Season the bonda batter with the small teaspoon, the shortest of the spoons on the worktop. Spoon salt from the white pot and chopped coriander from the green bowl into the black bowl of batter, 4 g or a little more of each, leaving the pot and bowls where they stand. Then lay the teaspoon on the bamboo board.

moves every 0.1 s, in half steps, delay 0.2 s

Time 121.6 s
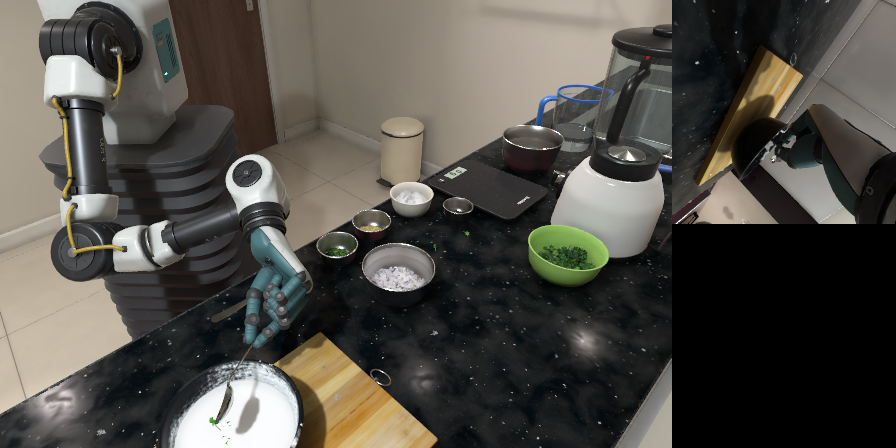C536 R471609341454522414579555472000t515540624i517551625m506545563r490543556l478541551e401611393

R487496505501498593500
R505492521499488589500
R531486543496476581500
R574480574495454555500
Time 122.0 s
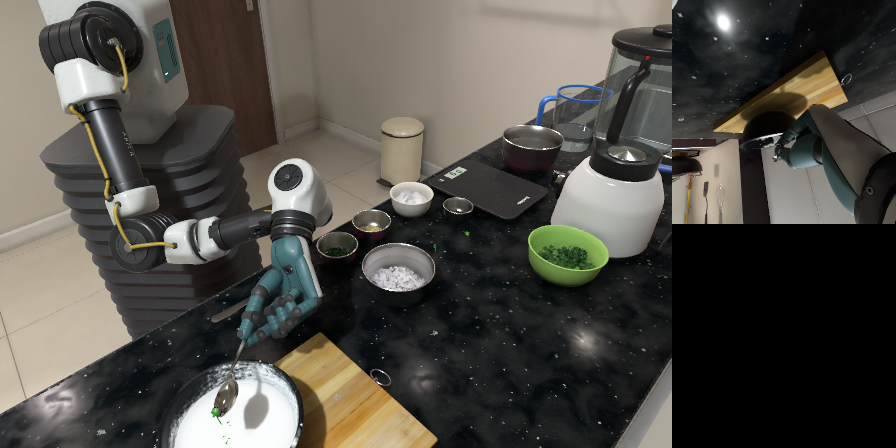C536 R470608343452495412538589474000t515540624i517551625m506545563r490543556l478541551e416614404

R610478596495438528500t505523490
R631478605497428509500
R638480601499426501500
R645486591499424499500
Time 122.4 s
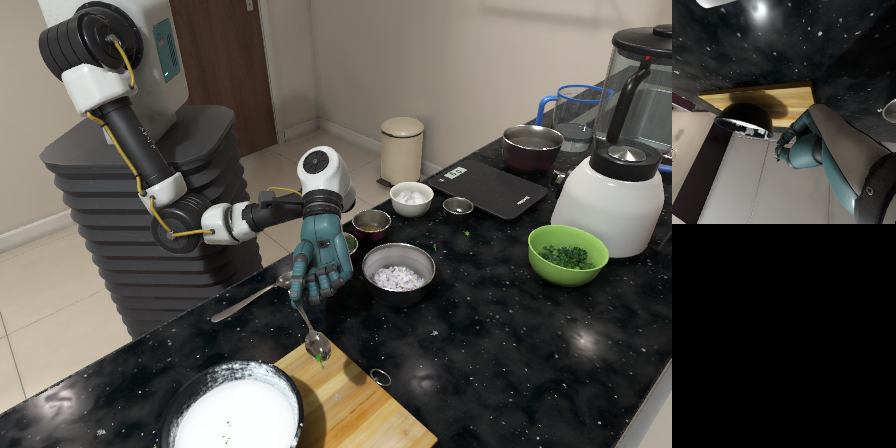C536 R491604359491483402522596481000t515540624i517551625m506545563r490543556l478541551e425618425

R646492581500426500500
R652496578502424507500
R651496575505426518500
R643494570509430538500
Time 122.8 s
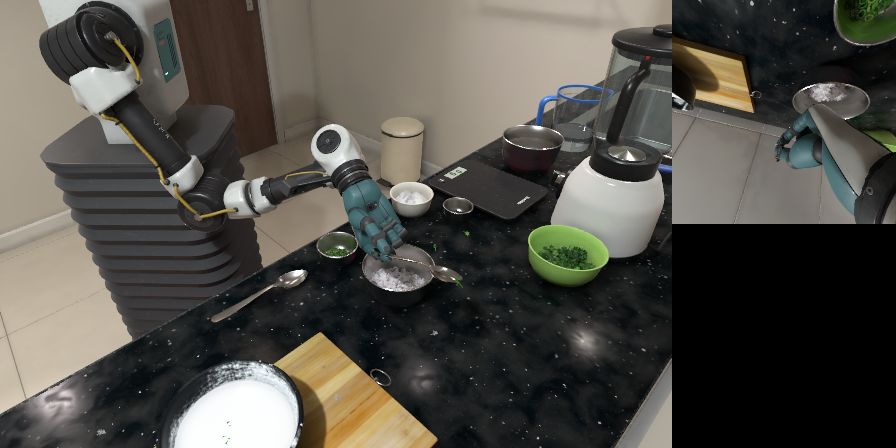C536 R522603377540484410526596495000t515540624i517551625m506545563r490543556l478541551e431617439

R633490563511436556500
R612488552511446565500
R598486544510454566500
R578488537506462558500
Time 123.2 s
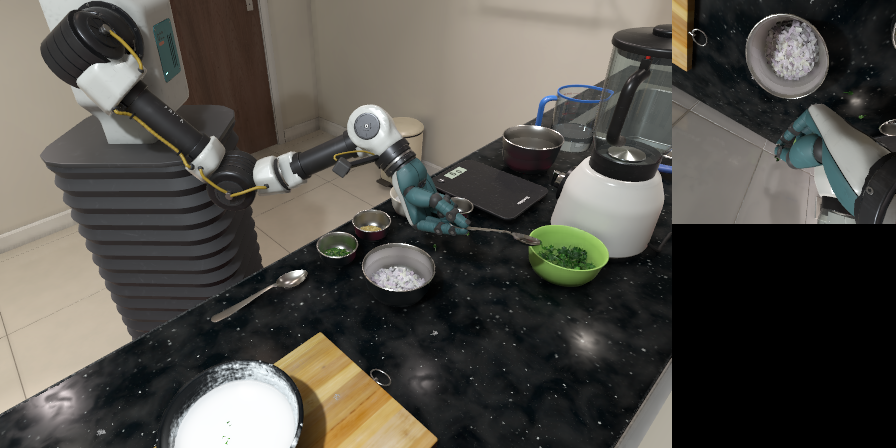C536 R551603391576510435492600506000t515540624i517551625m506545563r490543556l478541551e450603441

R559488527505472548500
R546492524503478538500
R538490518504482531500
R520494513503488517500
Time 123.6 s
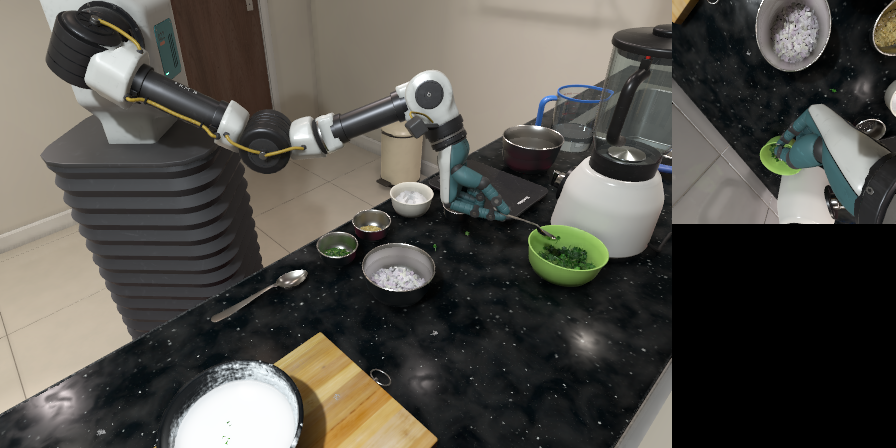C536 R565603398579539453457590503000t515540624i517551625m506545563r490543556l478541551e467582440

hold
R496498502500500500500
hold
hold
